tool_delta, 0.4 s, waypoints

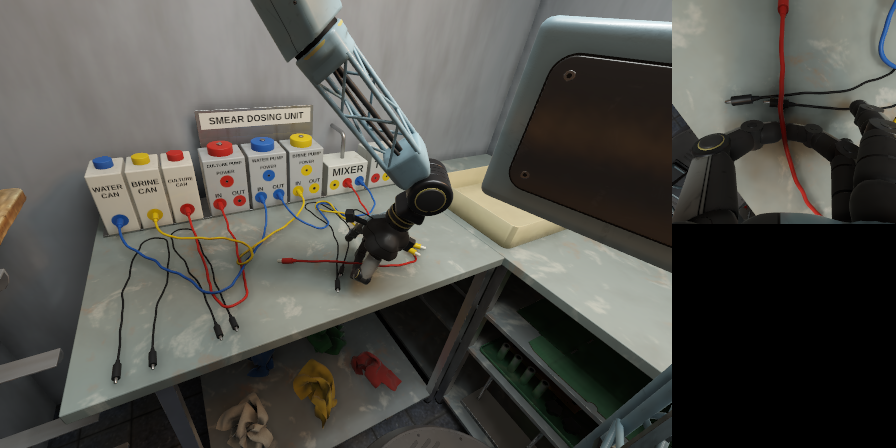R 84 512 569, -38 91 17, 16 -12 98, 0, tips 0 -13 158, 30 94 176, 0 9 160, -30 94 176. Camera 1332, 4 56 83, 100 -7 0

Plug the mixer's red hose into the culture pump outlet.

R500500500500500501518t500491500i500527484m500512500r500526485
